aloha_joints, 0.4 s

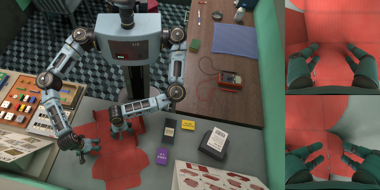R joints 73 38 -84 70 -88 77 -75, 553 -202 842, -5 23 -97, 24 -94 -23, 40, tips 19 -28 113, 19 28 112, -19 28 113, -19 -28 113. L joints 67 4 -87 80 -120 86 0, 455 -52 819, 13 3 -99, 24 -97 0, 69, tips 19 43 131, 19 -42 131, -19 -44 131, -19 43 131. Torso joints 686. Base. Camera 748 105 1834, -47 -4 -88, -3 100 -3
[1.168, 0.078, -1.527, 1.392, -2.102, 1.508, 0.000, 0.62, 0.019, 0.043, 0.131, 0.019, -0.042, 0.131, -0.019, -0.044, 0.131, -0.019, 0.043, 0.131, 1.280, 0.668, -1.474, 1.216, -1.528, 1.340, -1.313, 0.36, 0.019, -0.028, 0.113, 0.019, 0.028, 0.112, -0.019, 0.028, 0.113, -0.019, -0.028, 0.113, 0.686, 0.000, 0.000, 0.000]

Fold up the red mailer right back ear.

[1.159, 0.073, -1.540, 1.382, -2.116, 1.498, 0.008, 0.62, 0.019, 0.043, 0.131, 0.019, -0.043, 0.131, -0.019, -0.045, 0.132, -0.019, 0.046, 0.131, 1.267, 0.677, -1.466, 1.152, -1.512, 1.342, -1.390, 0.36, 0.019, -0.028, 0.113, 0.019, 0.028, 0.112, -0.019, 0.028, 0.112, -0.019, -0.029, 0.113, 0.685, 0.000, 0.000, 0.000]
